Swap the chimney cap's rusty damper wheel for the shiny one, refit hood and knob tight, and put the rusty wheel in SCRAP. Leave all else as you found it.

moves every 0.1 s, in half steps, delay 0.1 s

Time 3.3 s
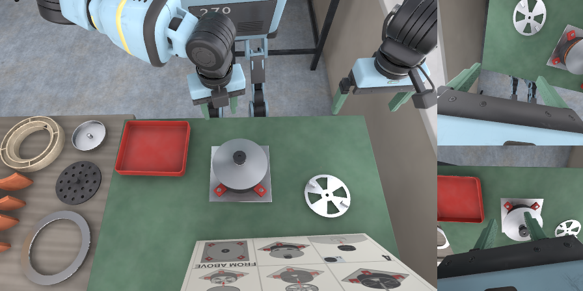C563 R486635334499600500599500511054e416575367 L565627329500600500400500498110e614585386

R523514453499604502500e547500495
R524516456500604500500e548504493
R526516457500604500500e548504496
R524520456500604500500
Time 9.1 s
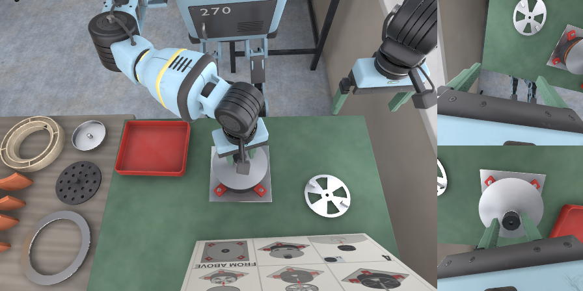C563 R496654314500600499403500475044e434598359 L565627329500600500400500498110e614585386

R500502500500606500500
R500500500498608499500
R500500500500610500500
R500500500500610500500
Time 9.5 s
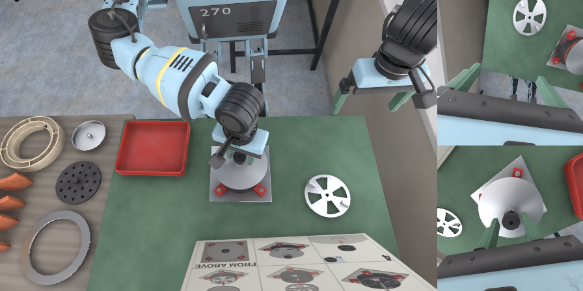C563 R496654314500600499412500547044e434596359 L565627329500600500400500498110e614585386

R500500500500608500500e503486502
R500500500500608500500
R500500500500610500500
R500502500500610500500
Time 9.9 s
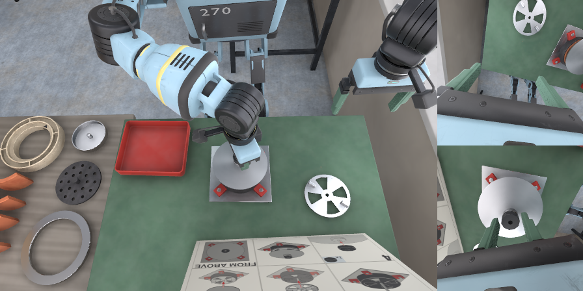C563 R496654314500600500475500597044e435594360 L565627329500600500400500498110e614585386

R500500500500610500500
R500500500500610500500
R500500500500610500500e505482503
R500500500500608500500
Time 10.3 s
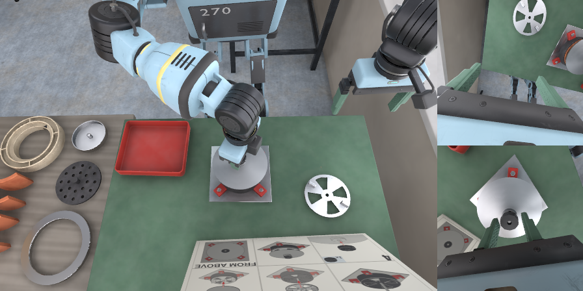C563 R496654314500600500556500583044e436593360 L565627329500600500400500498110e614585386

R500500500500608500500
R498500499500610500500
R500500500500610500500
R500500500500608500500
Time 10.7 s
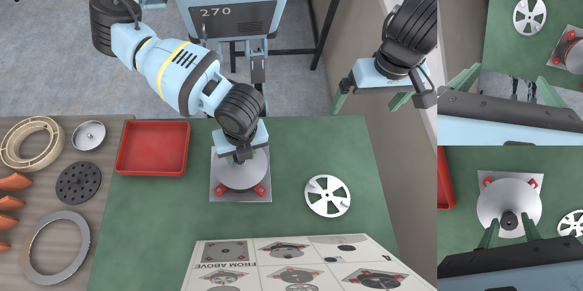C563 R496654314500600500599500514044e436590361 L565627329500600500400500498110e614585386

R500500500500610500500
R500500500500610500500
R500500500500610500500
R500500500502608501500
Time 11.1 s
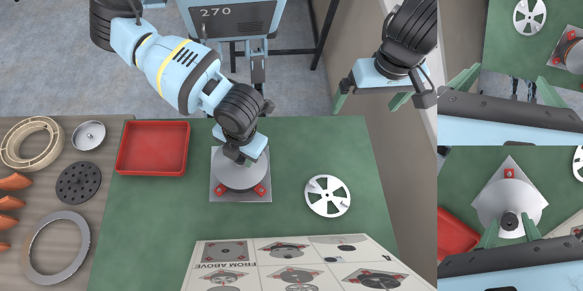C563 R496654314501600500576499436044e437587362 L565627329500600500400500498110e614585386

R500500500500608500500e510480507
R500500500500602500500
R500500500500564500500
hold
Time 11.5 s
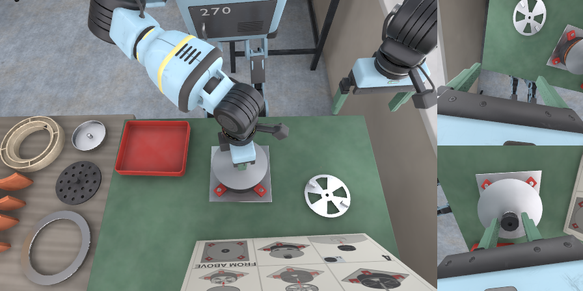C563 R496654314500600499506499400044e439583363 L565626329500600500400500498110e614585386

hold
hold
R499500502500500500460
R499500502500500500460
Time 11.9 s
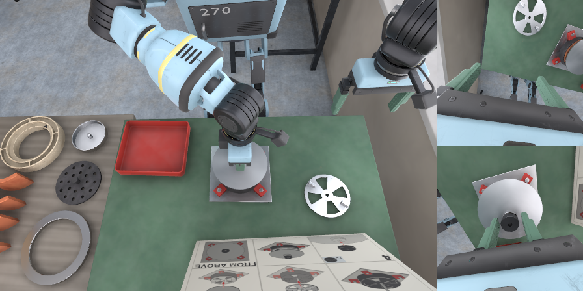C563 R497655314500600499496499400044e439583363 L565627329500600500400500498110e614585386

R498500499500500500465
hold
R500500500500474500500
R500498500500430500500
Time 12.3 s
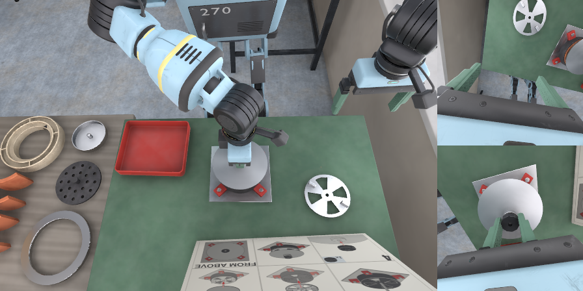C563 R496655314500600500496500400031e439583363 L565627329500600500400500498110e614585386

R500498500500400500500
R500498500500392500500
R499498497500392500500
R499498497500392500500
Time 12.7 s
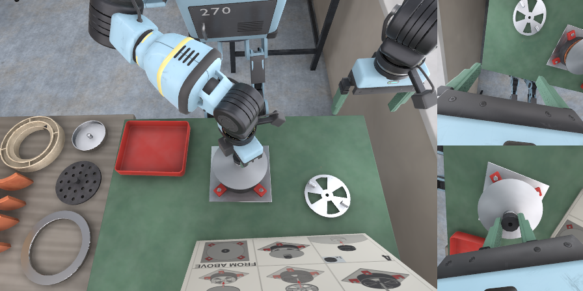C563 R496655314500600500559500419031e437586362 L565627329500600500400500498110e614585386

R501498498500390500500
R501498498500390500500e498508499
R501498498498390499500
R502498497498390499500
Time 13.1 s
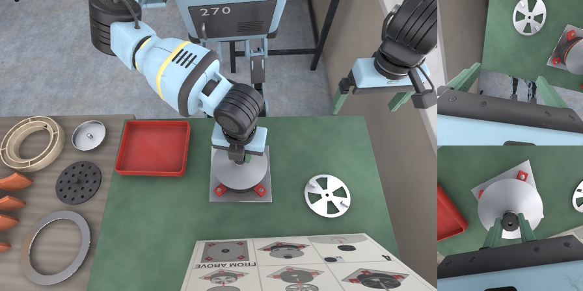C563 R496655314500600501599500489031e437589361 L565627329500600500400500498110e614585386

R502498497498390499500
R504498498498390499500
R504498498498392499500
R504498498499392497500
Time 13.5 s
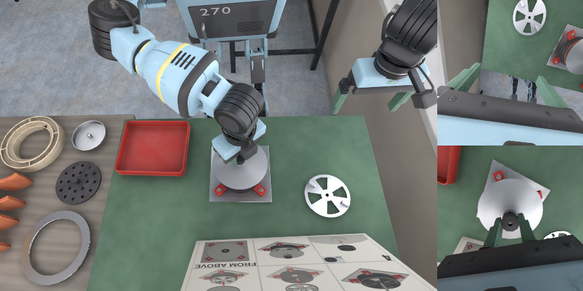C563 R496654314499600500574501567031e436592360 L565627329500600500400500498110e614585386

R504498498501390498500e500504500
R504498498499390497500
R506498499501390498500
R504498501501390498500
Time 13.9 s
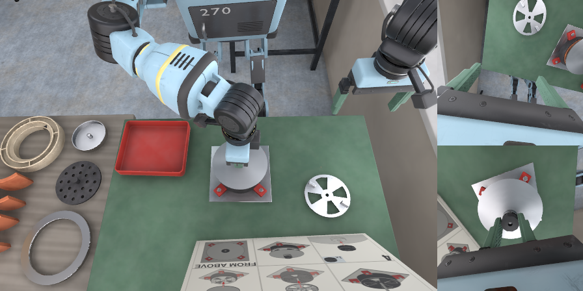C563 R496654314499600500500500600031e435594360 L565627329500600500400500498110e614585386

R504498501501390498500
R504498501501390498500
R504498501501390498500
R504498501500392500500
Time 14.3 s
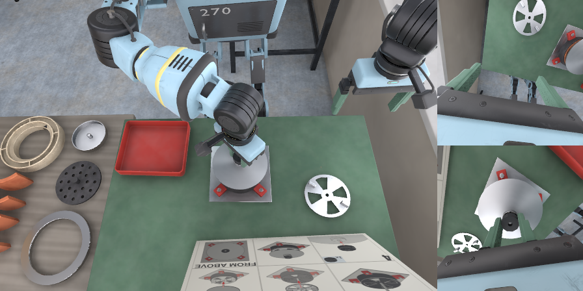C563 R496654314500600499426500567031e434596359 L565627329500600500400500498110e614585386

R504498501500390500500e503502499
R503498502500390500500
R503498502500416500500
R503498502500460500500
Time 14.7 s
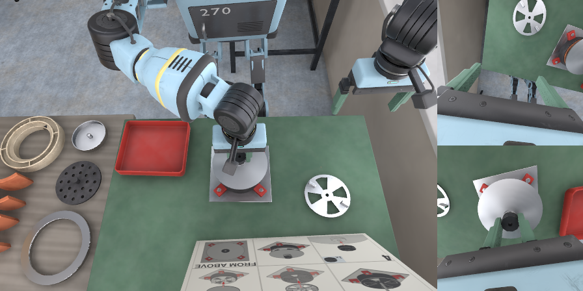C563 R496654313500600499400500490031e434597359 L565627329500600500400500498110e614585386

hold
hold
R502498501500500500513
R502496501500508500500
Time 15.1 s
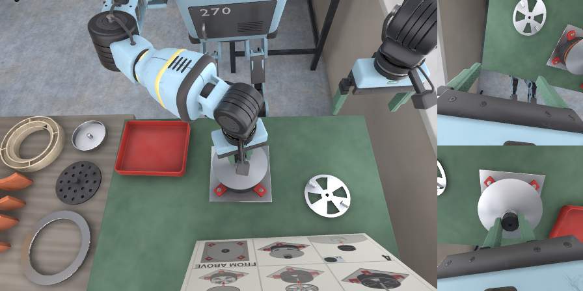C563 R496654313500600499404500473031e434598359 L565627329500600500400500498110e614585386

R502496501500546500500
R500500500500588500500
R500502500500606500500
R500500500500610500500e503486502
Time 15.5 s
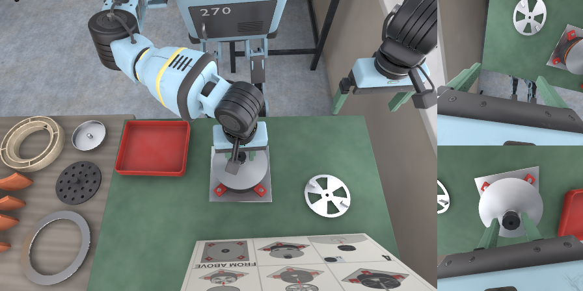C563 R496654314500600499400500507044e434597359 L565627329500600500400500498110e614585386

R500500500501610498500
R500500500500608500500
R500502500500610500500
R500500500500610500500
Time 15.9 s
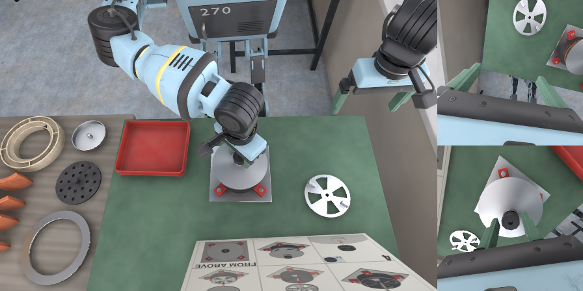C563 R496654314500600500438500579044e435595360 L565627329500600500400500498110e614585386

R500500500500610500500
R500500500500610500500
R500500500500608500500e502484504
R500500500500608500500
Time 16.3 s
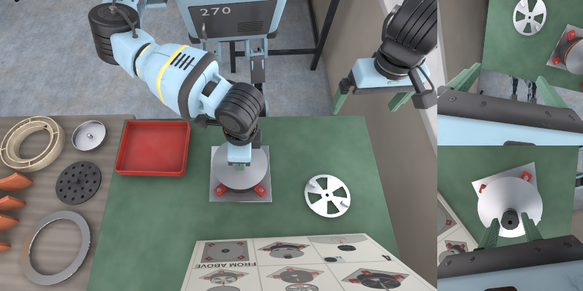C563 R496654314500600500518500598044e435594360 L565627329500600500400500498110e614585386

R500500500500608500500
R500500500500610500500
R500500500500610500500
R500500500500610500500
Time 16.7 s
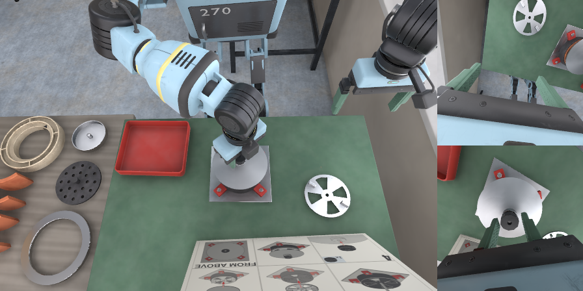C563 R496654314500600500585500553044e436591360 L565627329500600500400500498110e614585386

R500500500500610500500
R500500500500610500500
R500500500500608500500e508480505
R500500500500610500500
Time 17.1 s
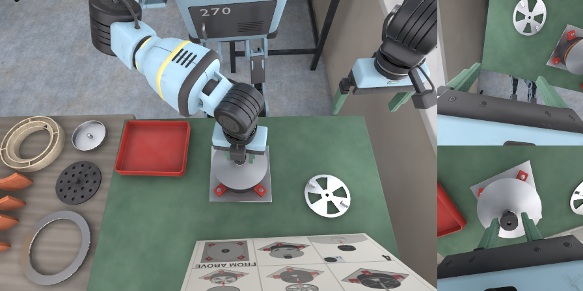C563 R496654314500600500596500472044e437589361 L565627329500600500400500498110e614585386

R500498500500608500500
R499502502500610500500
R498500499500610500500
R500500500500602500500
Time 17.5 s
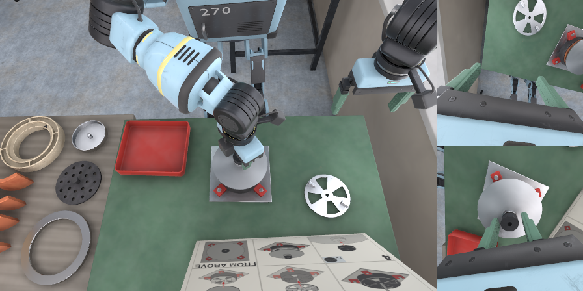C563 R496654314500600499544499410044e438585362 L565627329500600500400500498110e614585386

R500500500500562500500
R500500500500522500500
hold
hold
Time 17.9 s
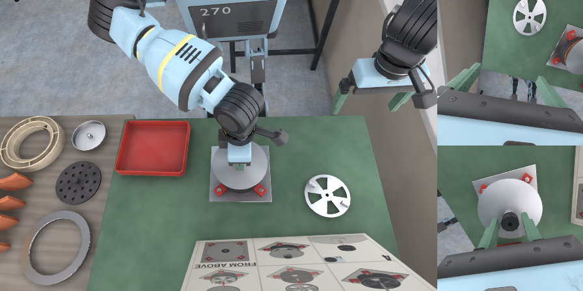C563 R496654314500600499496499400044e439583363 L565627329500600500400500498110e614585386

R500500500500498500460
R500500500500498500460
R500500500500500500466
hold
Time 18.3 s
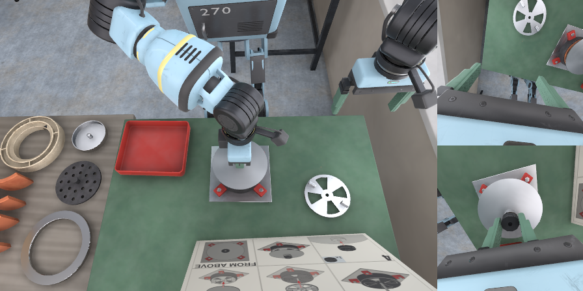C563 R496654314500600499496499400033e439583363 L565627329500600500400500498110e614585386

R500500500500492500500
R500500500500454500500
R500500500500412500500
R500500500500394500500
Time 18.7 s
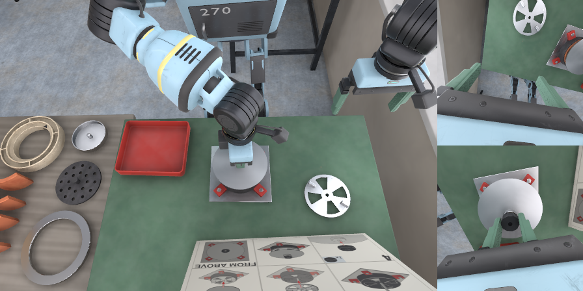C563 R496654314500600499511499401033e439584363 L565627329500600500400500498110e614585386

R501500498500390500500
R501500498500390500500
R501500498500390500500
R501500498500390500500e496508499
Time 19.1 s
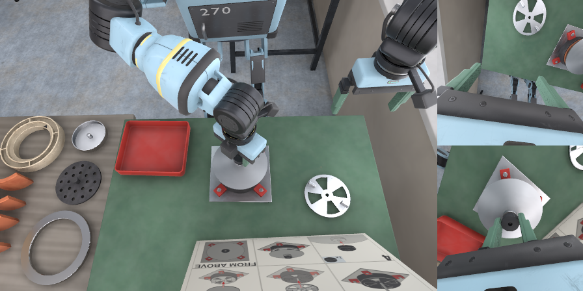C563 R496654314500600500581500441033e437588361 L565627329500600500400500498110e614585386

R501500498500392500500
R501500498500390500500
R501498498500390500500
R502498497500390500500
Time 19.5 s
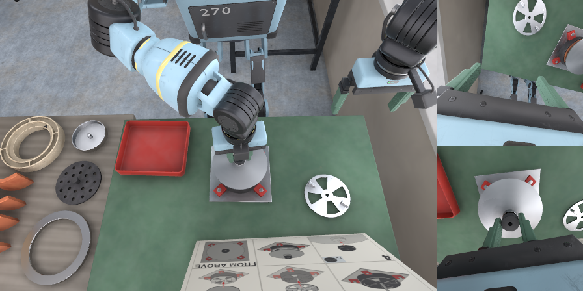C563 R496654314500600500598500520033e436590361 L565627329500600500400500498110e614585386

R504498498500390500500
R504498498500392500500
R504498498500390500500e500506500
R504498498498390499500
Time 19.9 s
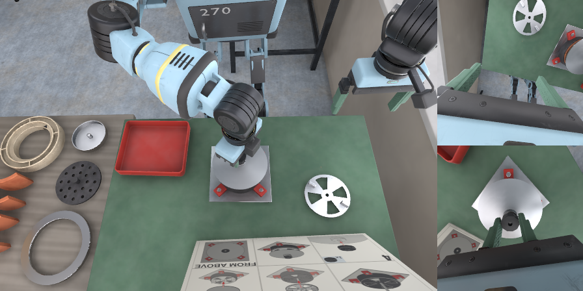C563 R496654314499600500551500586033e435593360 L565627329500600500400500498110e614585386

R503498499498390499500
R503498499500390500500
R503498499501390498500
R503498499499390497500
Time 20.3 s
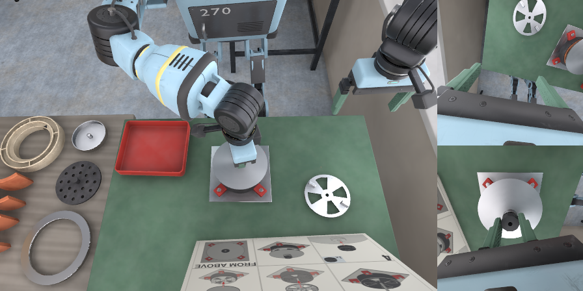C563 R496654314499600500470500595033e435595360 L565627329500600500400500498110e614585386

R503498499500392500500e500504500
R503498499500390500500
R503498499501390498500
R503498499501390498500
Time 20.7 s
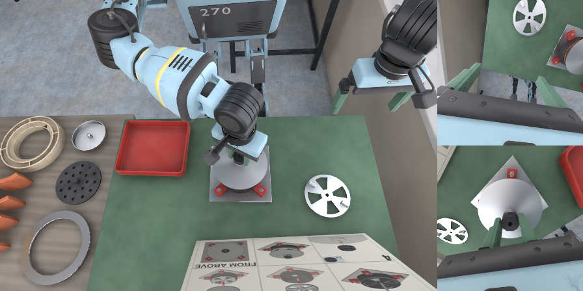C563 R496654314500600499409500541033e434597359 L565627329500600500400500498110e614585386

R503498499500398500500
R502498501500436500500
hold
hold
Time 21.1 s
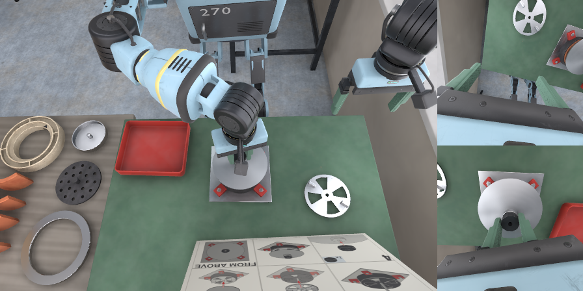C563 R496654314500600499403500474032e434598359 L565627329500600500400500498110e614585386

hold
R502498501500500500511
R502496501500506500500
R502496501500546500500e501488503
